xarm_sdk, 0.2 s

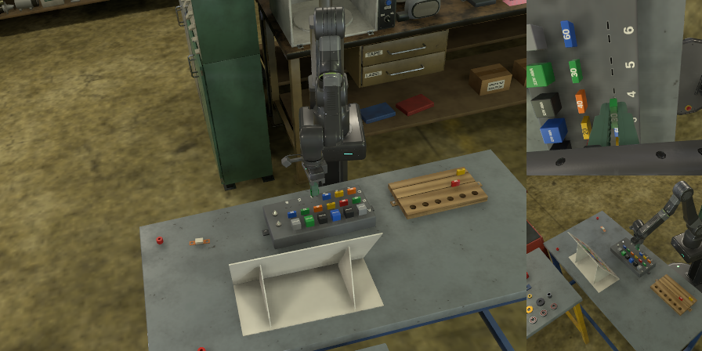R 520 -88 101, 0 0 -100, -97 -24 0, 8. Base. Camera 1976 -103 1406, -76 -8 -64, -2 100 -9
arm.set_servo_cartesian([519.9, -87.9, 101.4, -180.0, 0.3, -76.1])
arm.set_gripper_position(61)
base.move(0.0, 0.0, 0.0)

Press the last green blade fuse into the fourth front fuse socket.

arm.set_servo_cartesian([520.9, -93.2, 86.7, -179.8, 0.0, -76.1])
arm.set_gripper_position(0)
base.move(-0.2, -0.1, 0.0)
